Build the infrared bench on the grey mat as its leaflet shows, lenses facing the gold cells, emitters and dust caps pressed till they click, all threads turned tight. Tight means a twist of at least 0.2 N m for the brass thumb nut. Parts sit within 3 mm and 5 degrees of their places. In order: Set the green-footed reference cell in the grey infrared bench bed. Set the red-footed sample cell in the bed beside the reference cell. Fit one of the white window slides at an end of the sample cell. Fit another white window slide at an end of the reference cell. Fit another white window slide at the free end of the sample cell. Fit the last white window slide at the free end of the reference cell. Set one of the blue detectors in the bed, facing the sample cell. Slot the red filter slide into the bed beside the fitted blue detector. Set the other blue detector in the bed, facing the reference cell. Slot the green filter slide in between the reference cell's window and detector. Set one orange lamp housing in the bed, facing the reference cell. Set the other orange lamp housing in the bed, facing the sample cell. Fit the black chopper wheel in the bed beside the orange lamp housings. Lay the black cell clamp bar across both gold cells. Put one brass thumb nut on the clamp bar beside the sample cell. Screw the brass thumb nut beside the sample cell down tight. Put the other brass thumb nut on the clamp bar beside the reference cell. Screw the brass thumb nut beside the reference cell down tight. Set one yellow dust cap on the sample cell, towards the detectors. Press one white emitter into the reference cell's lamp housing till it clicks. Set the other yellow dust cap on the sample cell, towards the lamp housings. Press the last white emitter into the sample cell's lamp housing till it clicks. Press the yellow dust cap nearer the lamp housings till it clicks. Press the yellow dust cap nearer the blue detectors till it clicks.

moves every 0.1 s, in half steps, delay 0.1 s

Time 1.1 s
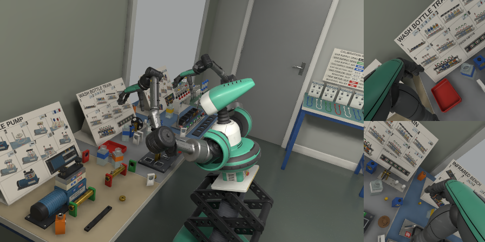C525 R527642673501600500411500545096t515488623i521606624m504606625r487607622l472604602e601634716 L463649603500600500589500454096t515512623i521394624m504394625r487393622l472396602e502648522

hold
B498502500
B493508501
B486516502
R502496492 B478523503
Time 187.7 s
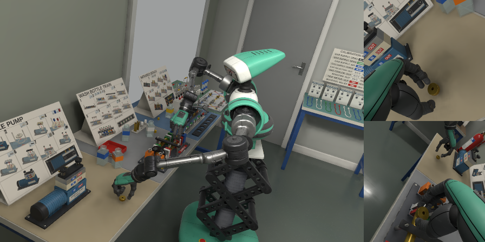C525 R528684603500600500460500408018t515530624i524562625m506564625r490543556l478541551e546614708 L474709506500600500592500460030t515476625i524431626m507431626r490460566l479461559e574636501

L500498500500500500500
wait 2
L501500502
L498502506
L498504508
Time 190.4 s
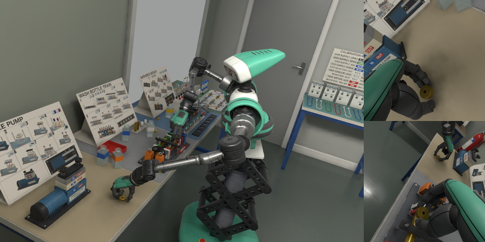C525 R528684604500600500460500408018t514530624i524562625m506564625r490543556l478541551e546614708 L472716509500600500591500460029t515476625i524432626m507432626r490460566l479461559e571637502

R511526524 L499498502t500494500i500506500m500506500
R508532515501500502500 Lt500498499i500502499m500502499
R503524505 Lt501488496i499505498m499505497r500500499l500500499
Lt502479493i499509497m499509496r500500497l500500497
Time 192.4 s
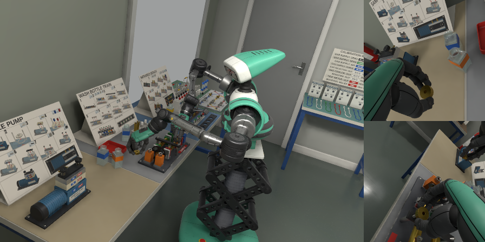C525 R529691608498600501460500408018t515529625i523562625m506563625r490543556l478541551e546617711 L480682555499600500597501526018t515470624i524437625m506437625r490458556l478458551e567633504

L504518535500484500500
L504510516501494498500
L501502502
hold
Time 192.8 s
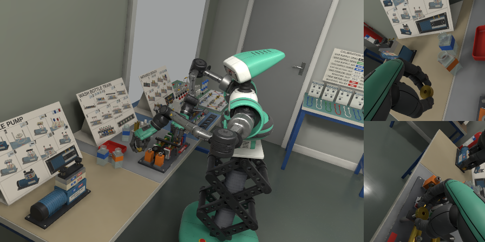C525 R529690607498600501460500408018t515529625i523562625m506563625r490543556l478541551e546617711 L480685561500600500593500536018t515470624i524437625m506437625r490458556l478458551e562633506

hold
L500498500
R502500501
R504502499
R506506500502500499500
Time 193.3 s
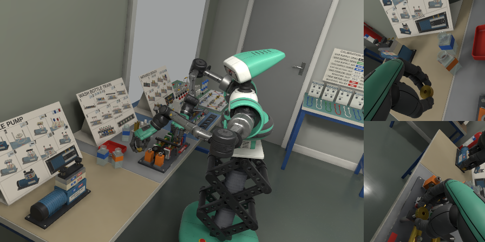C525 R530691607498600501460500408018t515529625i523562625m506563625r490543556l478541551e546617711 L480685561500600500593500536018t515470624i524437625m506437625r490458556l478458551e562633506

R504510499
R502512501
R502510501
R502510501
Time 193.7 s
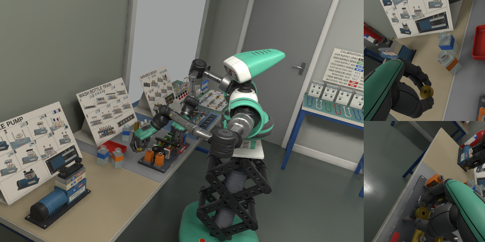C525 R530693608499600502460501408018t515529625i523562625m506563625r490543556l478541551e546618710 L480685561500600500593500536018t515470624i524437625m506437625r490458556l478458551e562633506

R500510500
R500512500t501518494
Rt501519494i498490497e499496496
Rt501518494i498491497
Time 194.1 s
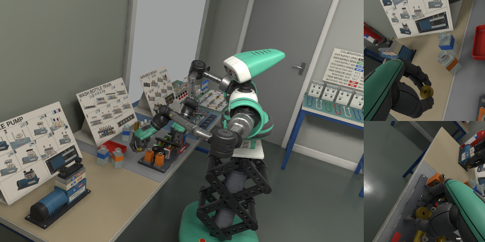C525 R530695607499600502460501408018t514530624i523562625m506563625r490543556l478541551e545618709 L480685561500600500593500536018t515470624i524437625m506437625r490458556l478458551e562632506

R502500501t502522493i498489496m500490496e499506502
hold
hold
hold
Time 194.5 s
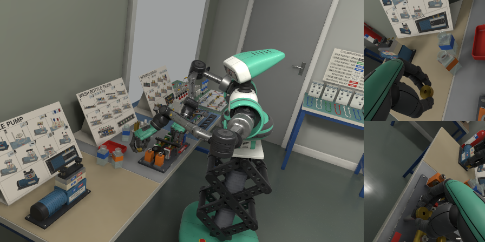C525 R530695607499600502460501408018t514530624i523562625m506563625r490543556l478541551e545619710 L480685561500600500593500536018t515470624i524437625m506437625r490458556l478458551e562633506

hold
hold
R502500501500524500500t502522492
R502500501500552500500t502521493
R502500501500580500500t502519494i498490497m500491497
